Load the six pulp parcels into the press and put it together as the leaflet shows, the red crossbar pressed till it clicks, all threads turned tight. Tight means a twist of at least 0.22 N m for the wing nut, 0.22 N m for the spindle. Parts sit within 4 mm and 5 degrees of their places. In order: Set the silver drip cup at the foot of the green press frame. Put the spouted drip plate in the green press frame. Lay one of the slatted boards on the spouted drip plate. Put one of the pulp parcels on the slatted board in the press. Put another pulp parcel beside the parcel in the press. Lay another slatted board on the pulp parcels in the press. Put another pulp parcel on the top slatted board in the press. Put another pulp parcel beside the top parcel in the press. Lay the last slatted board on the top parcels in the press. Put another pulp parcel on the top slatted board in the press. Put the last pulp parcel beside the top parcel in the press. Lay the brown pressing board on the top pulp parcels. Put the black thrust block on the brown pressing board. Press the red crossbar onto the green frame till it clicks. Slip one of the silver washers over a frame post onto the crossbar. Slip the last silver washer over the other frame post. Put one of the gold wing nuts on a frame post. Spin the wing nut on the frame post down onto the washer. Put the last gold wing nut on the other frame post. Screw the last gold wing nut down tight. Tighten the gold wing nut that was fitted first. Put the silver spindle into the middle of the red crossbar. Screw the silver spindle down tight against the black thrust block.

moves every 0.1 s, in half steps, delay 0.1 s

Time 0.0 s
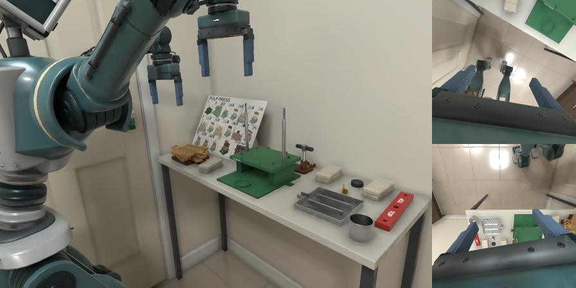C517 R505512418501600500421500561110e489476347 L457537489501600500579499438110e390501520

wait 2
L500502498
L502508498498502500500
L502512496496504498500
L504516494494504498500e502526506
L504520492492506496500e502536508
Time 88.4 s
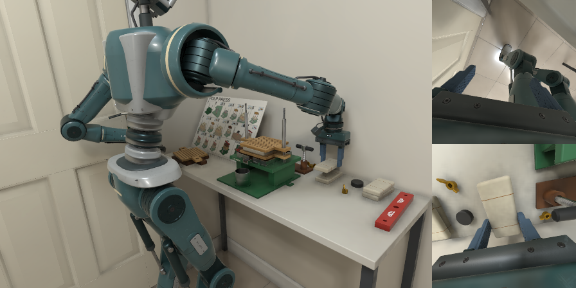C517 R602603498500600500439500580054e565531435 L425635540504599490583492445110e363556507

R438422484500568500500
R436424492500572500500
R438428502500574502500
R441438520500574502500
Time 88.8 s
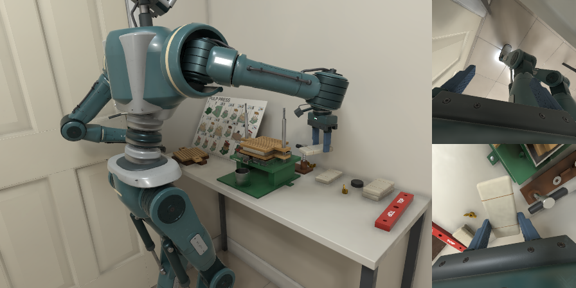C517 R588584494501600500490500599054e566525422 L425635540504599490583492445110e363556507

R443448536498574500500
R446460558500572500500
R446472572500570500500
R430482560500562500500
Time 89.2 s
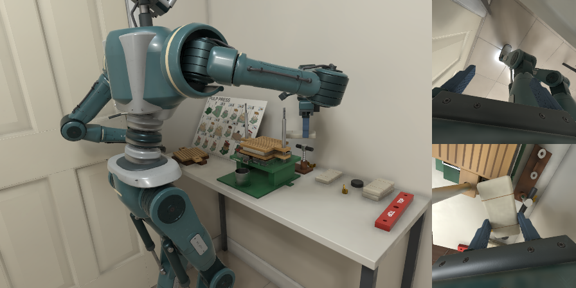C517 R577574502500600500536500593054e567524428 L425635540504599491583492445110e363556507

R415486536500554500500
R406490503500542500500
R402494481500530500500
R407498465500520502500
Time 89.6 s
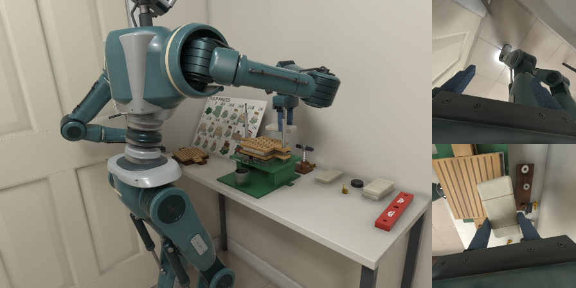C517 R560571510500600500570500572054e566526436 L425635540504599490583492445110e363556507

R413498460502512502500
R433498462500508502500
R453500471
R474502485500502500500
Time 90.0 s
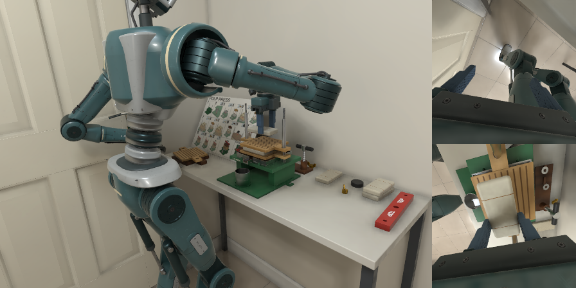C517 R541570501500600500577500563054e565529432 L425635540504599491583492445110e363556507

hold
hold
R502498500498500502500
hold
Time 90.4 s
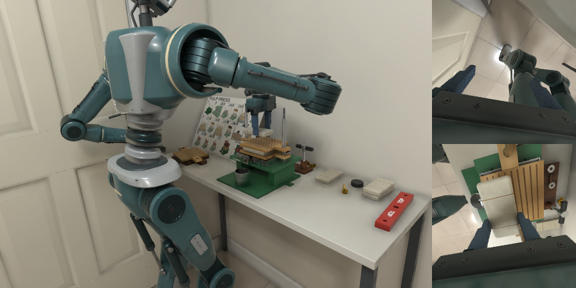C517 R539571500500600500578499563054e565530431 L425635540504599491583492445110e363556507

hold
R500518500500500502500
R498536500500502504500
R498540500
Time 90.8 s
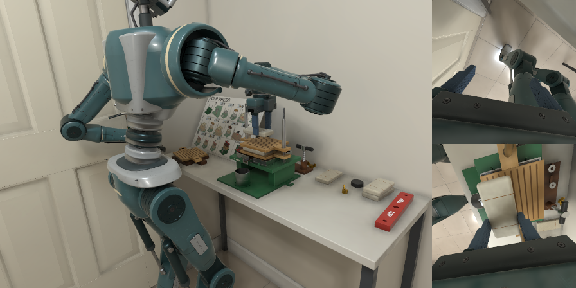C517 R539573500499600500578501563054e564531431 L425635540504599491583492445110e363556507

R500534500
R500530500
R500526498500500500504
R500516500
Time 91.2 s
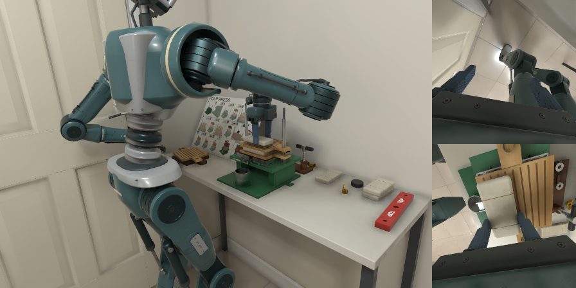C517 R538580500498600499578502562054e563534430 L425635540504599491583492445110e363556507

hold
hold
hold
hold
R502476500
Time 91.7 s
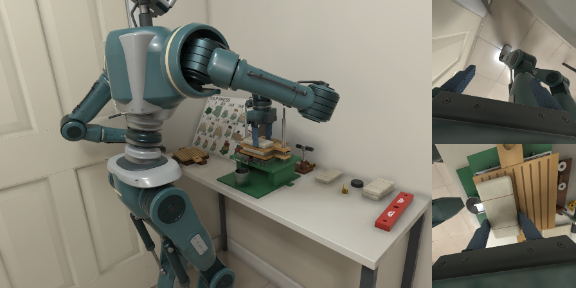C517 R539582500498600499578502562058e563534430 L425635540504599491583492445110e363556507

R508450502500504500517
R528436513500516500500
R549436521500530500500
R573448526500544500500
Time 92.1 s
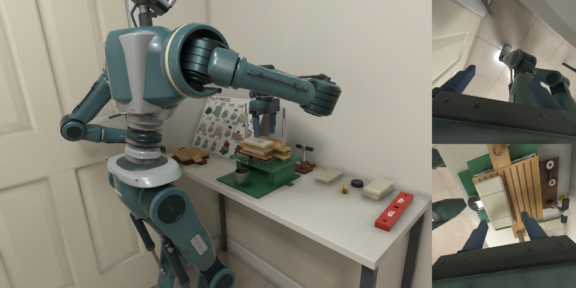C517 R543571502498600500583502555073e565531431 L425635540504599491583492445110e363556507

R587466522500554498500e512460504
R596492511498564498500e510466494
R596516499500568498500e504484486
R588540487500566498500e497510476
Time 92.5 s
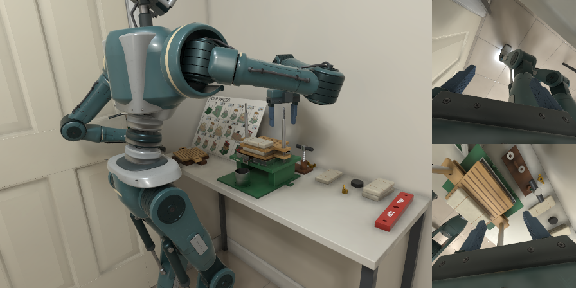C517 R561566505498600500599502516075e567523432 L425635540504599490583492445110e363556507

R575558474500562498500e495516474
R563570466500558498500e493520468
R555574464500552498500e491524468
R549578461500548498500
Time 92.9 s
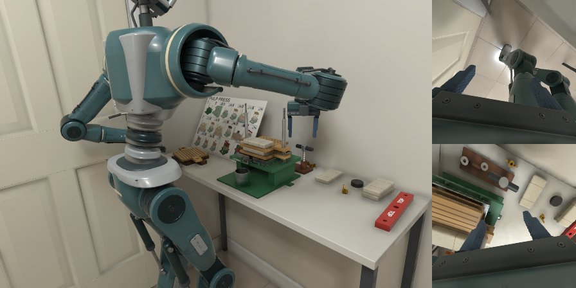C517 R577579500499600501595501470075e566526426 L425635540504599491583492444110e363556507

R547580459500546498500
R543578459498544498500
R539572463498540498500
R533560469500534498500
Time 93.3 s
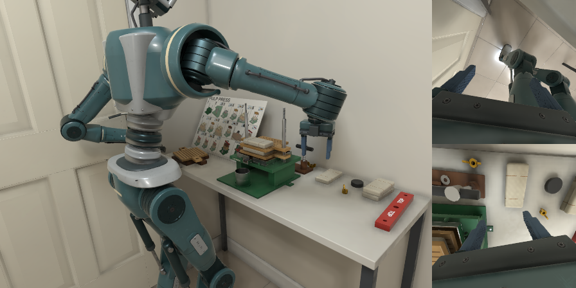C517 R587596491499600500580500440075e564532421 L425635540504599491583492445110e363556507

R525542477500524498500
R514522488500512500500
R504506496500504500500
hold
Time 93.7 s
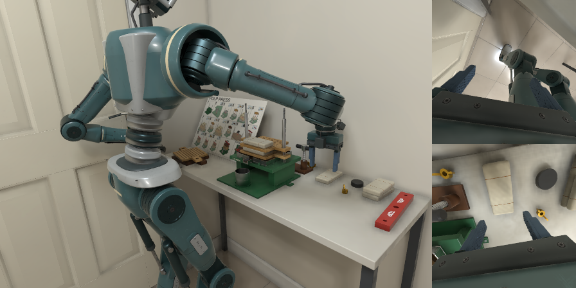C517 R592603487500600500570500428075e562535420 L425635540504599490583492445110e363556507

hold
R502500504500480500497
R506502506500460500500
R508502508500444500500
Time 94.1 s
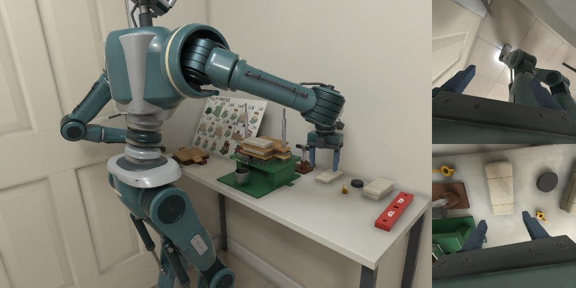C517 R592603488500600500576500435072e562534420 L425635540504599491583492444110e363556507

R510502508500434500500
R512502510500428500500
R512504510500426502500
R510504510500426502500
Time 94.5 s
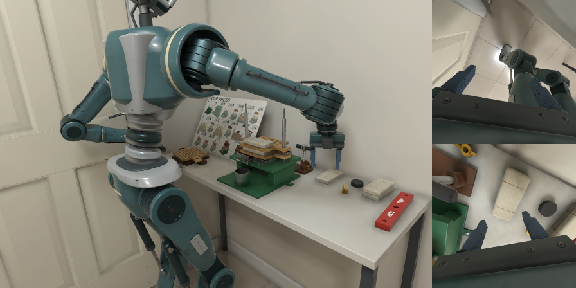C517 R594604489500600500598500480072e563534422 L425635540504599491583492445110e363556507

R510502510500426500500
R512502510500424500500
R512502510500424500500
R512502508500426500500
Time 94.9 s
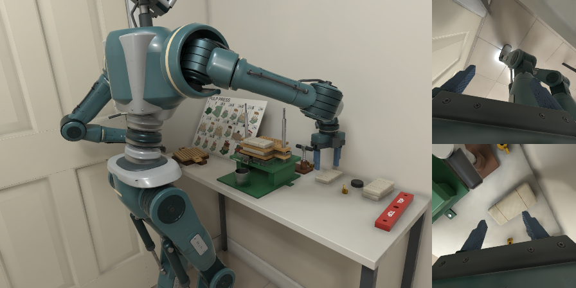C517 R597605492500600500594500535072e564533426 L425635540504599491583492445110e363556507

R510502508500426502500
R510504510500426502500
R512504510500426500500
R512502508500426500500
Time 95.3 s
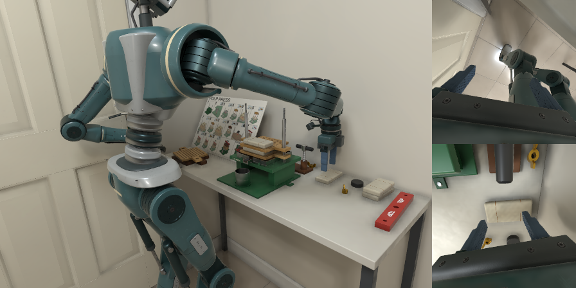C517 R599605494500600500561500579072e564532429 L425635540504599491583492445110e363556507

R512502508500426500500
R512504510500426500500
R510504510500424502500
R510502510500424502500
